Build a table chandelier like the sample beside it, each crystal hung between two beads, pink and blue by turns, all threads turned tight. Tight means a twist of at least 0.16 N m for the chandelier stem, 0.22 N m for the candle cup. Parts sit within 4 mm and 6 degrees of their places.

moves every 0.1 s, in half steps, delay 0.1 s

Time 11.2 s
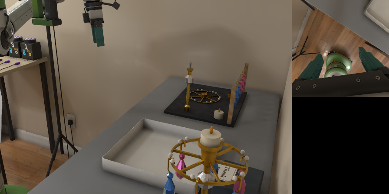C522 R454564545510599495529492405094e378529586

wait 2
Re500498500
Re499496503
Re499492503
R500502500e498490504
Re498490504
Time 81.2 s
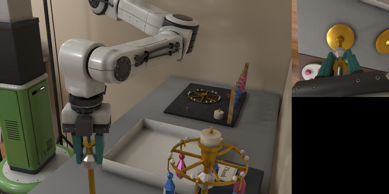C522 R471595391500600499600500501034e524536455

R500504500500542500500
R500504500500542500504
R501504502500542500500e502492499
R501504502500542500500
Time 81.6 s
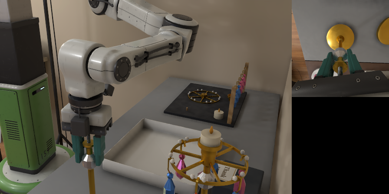C522 R471596391500600500597500476036e523536455

R501504502500542500500
R501504502500542500500
R500504500500540500500
R500504500500540500500
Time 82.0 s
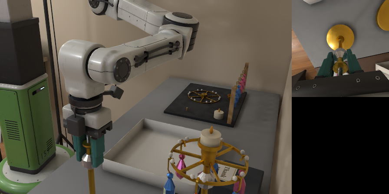C522 R471596391500600500586500449035e524534455

R500504500500532500500
R501504502500520500500
R501502502500512500500
hold
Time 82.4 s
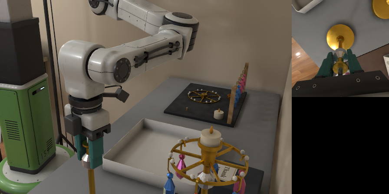C522 R471596391500600500573500432035e524534455

R500502500502504499500
hold
hold
R500502500500500500513
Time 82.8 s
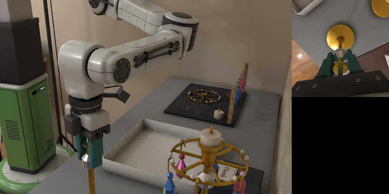C522 R471596391500600500571500430035e523534454

hold
hold
hold
hold
hold
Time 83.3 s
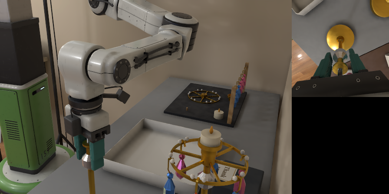C522 R471596391500600500571500430048e523534454

R500492500
R500452500e506468499
R501408502e506444494
R501384502e508434498
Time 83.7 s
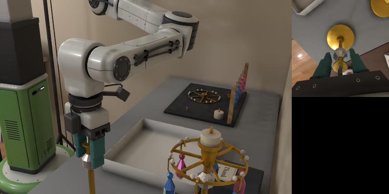C522 R471593391500600500571500430048e524532454

R505392509498498501500
R524428537496486500500
R547470568494474501497
R560502588494466501500e580508581
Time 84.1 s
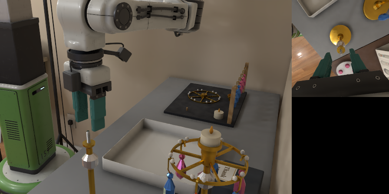C522 R473572394500600498574499433048e528521456

R563518593492464502500e581516594
R563526593492464502500e572526599
R563526593492464502500e567528607
R563524593492466502500e558524612
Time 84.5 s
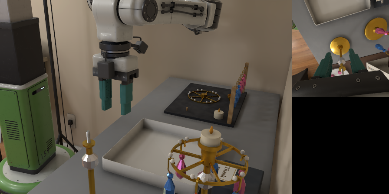C522 R486574413500600492588496453045e544525475

R564524594494466501500e552526618
R565522592494464501500e544526623
R564524590492464502500e534524630
R563524593492464502500
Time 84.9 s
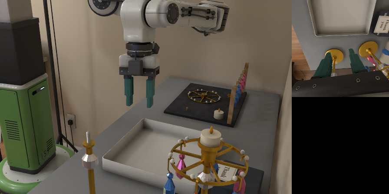C522 R500579432501599486597495478045e555530500

R563522593492466502500
R563522593492466502500
R563522593494464501500
R562524594493464500500e473516648
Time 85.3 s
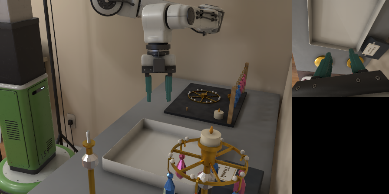C522 R513584452504598480600497504045e558536531

R561524596493464500500
R557522598493466500500
R556522599495466499500
R556522599494464497500
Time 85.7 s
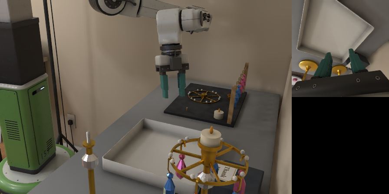C522 R526589472509597476596498530045e549540563

R552524601494464497500e405506632
R549524603494464494500e396504619
R548522606494464494500e387498608
R544522607494464494500
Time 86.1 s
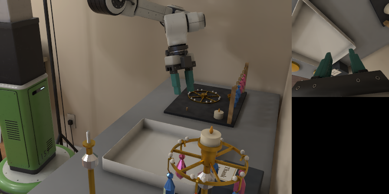C522 R537594493519595475585498553045e529542591

R543524609496464493500
R542524608496464493500
R542522608496466493500
R540522609496466493500
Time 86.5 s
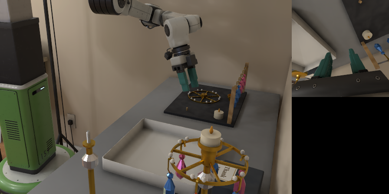C522 R546599516529593477568497574045e503543608

R540522609495464491500e397500530
R541524610495464491500
R541524610496464493500
R540522609496464493500
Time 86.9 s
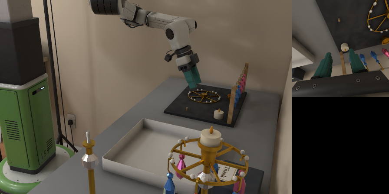C522 R555604539540590483547496588045e481543615

R540522609495464491500
R539522611495466491500
R540524609496466493500e463514496
R543532602496464493500e482522492
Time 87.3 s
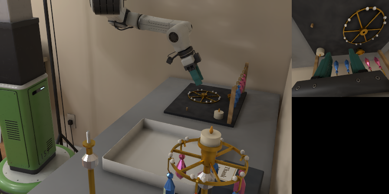C522 R563609563548587491522498597045e468547615

R546546591498462492500e494540485
R547568561498464492500e509562476
R544582528500470493500e521570469
R526560505501484495500
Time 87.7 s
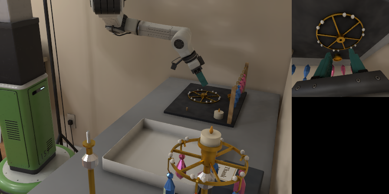C522 R573619581553585502496501600045e466555612

R509522499501494497500
hold
hold
hold
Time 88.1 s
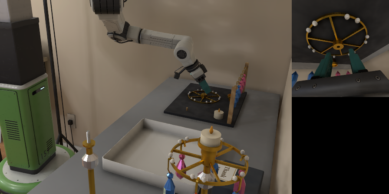C522 R576627582555584506488501599045e468561609

hold
hold
R501500497
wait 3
R500510500
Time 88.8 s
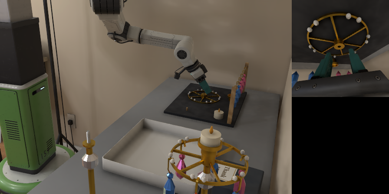C522 R576627582555583506488500599045e468561609

R499522503
R499528503
R497526502
R498516501
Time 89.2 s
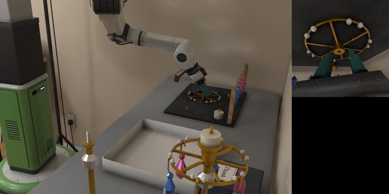C522 R576631582555584506489500599045e468563608

hold
R500500500
hold
R500500500501500502494
hold
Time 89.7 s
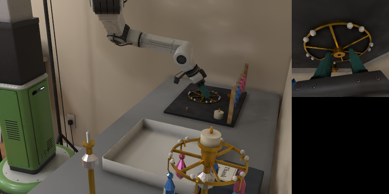C522 R576633582555584506488500599045e468564608

hold
hold
R500498500499500498494
hold
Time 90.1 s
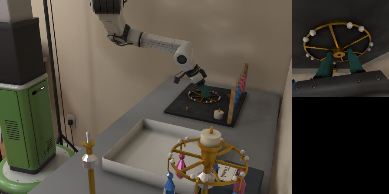C522 R576633582554584506488500599035e469564608

R499500498500500500494
hold
R500500500500500500494
hold
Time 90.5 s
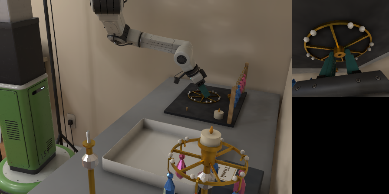C522 R576633582554584506488500599027e468564607

R498492501
R495452499
R490410494500502500494
R486398471500508500500e496450525
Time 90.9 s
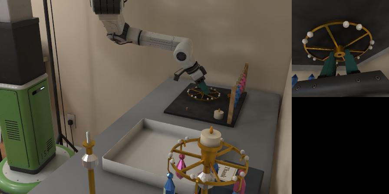C522 R575626582555584506489500599026e468562608

R483410443500512500500e505456520
R480434414500518500500e516474512
R480452398500522500500e525490504
R479464389500524500500e537498499
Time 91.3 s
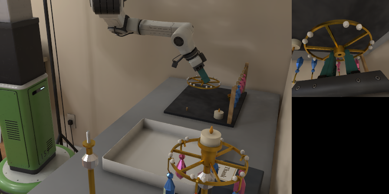C522 R571610569555584501499500600025e468554612

R481464388500522500500e546500496
R479464389500522500500e554500494
R479464389500524500500
R479466389498524501500
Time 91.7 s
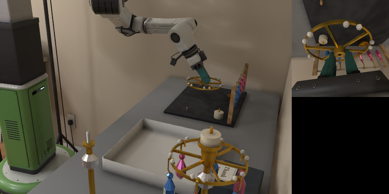C522 R567602545554584492515500599025e478554612

R478466388498524501500
R479464389500522500500
R479464389500522500500e595502465
R475466390499524498500e598498457
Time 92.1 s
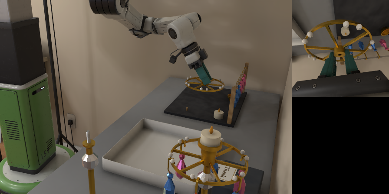C522 R563595522552584483532500595025e494555607

R470466390499524498500e598500450
R465468393500524500500e596502439
R461468393500524500500e597500432
R453470396498524501500e592500423
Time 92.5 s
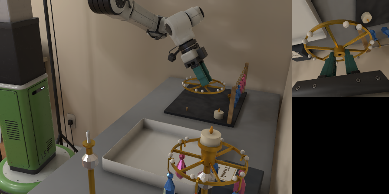C522 R556588499548584474548500588025e515555597

R447472397498524501500e588500414
R441474403500524500500
R436476406500524500500
R430478409500524500500
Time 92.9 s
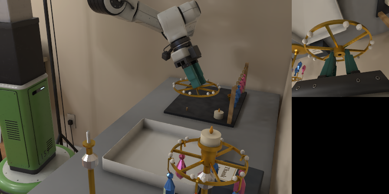C522 R545582478543584466562500578025e534555579

R424480410500524500500e565494381
R422480414500524500500e557484376
R420480415499524498500e558460373
R418482416500524500500e550450367
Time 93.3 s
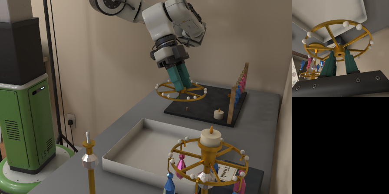C522 R529578459536584459575500566025e548553554

R417482417498524501500e537440365
R417480417498522501500e523450364
R418482418500522500500e505470365
R419482417500524500500e490484372
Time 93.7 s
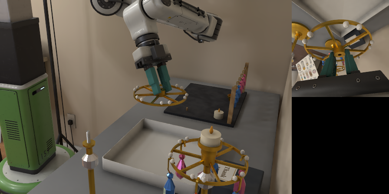C522 R512574441529583453585500553025e556542525

R419482417500524500500e480488378
R418482416498524501500e472486384
R418482416498524501500
R424488413500524500500
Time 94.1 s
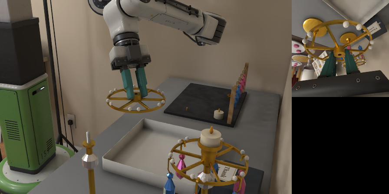C522 R495571423520584449593500537025e553539498

R428492408500522500500
R435498404498522501500e459492422
R440502401498524501500e460488431
R443506399497524499500e455500436
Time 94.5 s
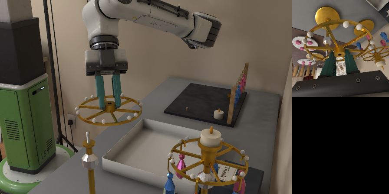C522 R480570404512584447598500522025e544537478

R447506406497522499500e450516441
R467504440498514501500
hold
hold
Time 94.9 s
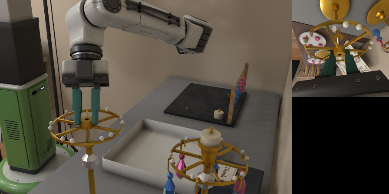C522 R471571388504584445600501509025e535538466

hold
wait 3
R499500503
hold
hold
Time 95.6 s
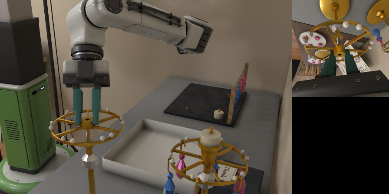C522 R471571388504583445600501509025e535538467

hold
R499506498502510499500
R498514497502518499500
R498518497500514500500
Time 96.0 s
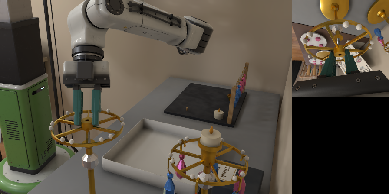C522 R471572388502584445600500504025e535539467

R497518499
R498520501
R501524502
R500526500
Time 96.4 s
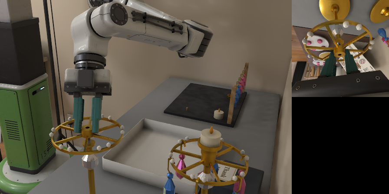C522 R471576388500584445600500500025e536542469

R500524500
R500514500
hold
hold
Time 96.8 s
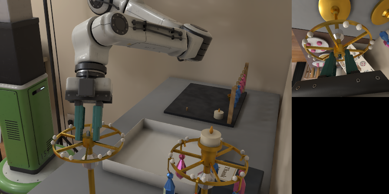C522 R471580388500583445600500500025e536545470

R500500500500500500515
hold
hold
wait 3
R498494501
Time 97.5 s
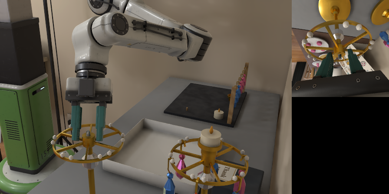C522 R471580388500584445600500500040e536545470

R498466501e503478494
R503438505500500500523e507460492
R523442528500496500500e522466515
R548466555500490500500e538486545
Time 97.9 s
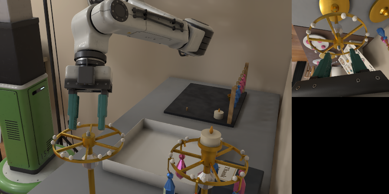C522 R471572389500583445600500501054e536541469

R565494576500488500500e550506573
R570512584500486500500e552518590
R573522589500484500500e549520599
R573522589500484500500
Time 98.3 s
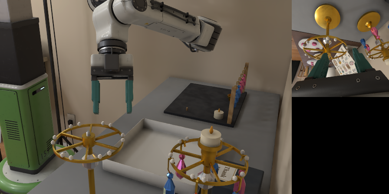C522 R485572405505583445600501510063e546541483

R573522589502486499500
R573520589502486499500
R573520589500484500500e523518626
R573522589500484500500e515512633
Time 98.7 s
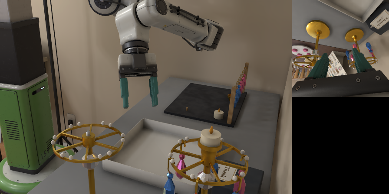C522 R501576424511583446598500521063e553546506

R575522588500486500500
R574522591502486499500
R574520591502484499500
R573520589500484500500e468502644
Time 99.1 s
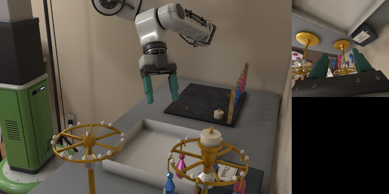C522 R516581443517583447595500531063e554549536

R573522589500486500500e456496646
R572522592500486500500e442496643
R571520593500484500500e433494632
R569522594500484500500e425490622
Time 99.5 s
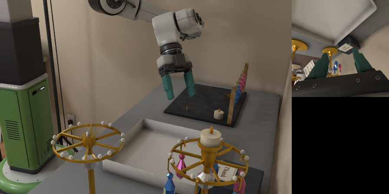C522 R531585462523583449591500541063e545549567

R565522596500484500500e418486613
R564522597500484500500e412484603
R562520598499486498500e409480590
R558522600500486500500
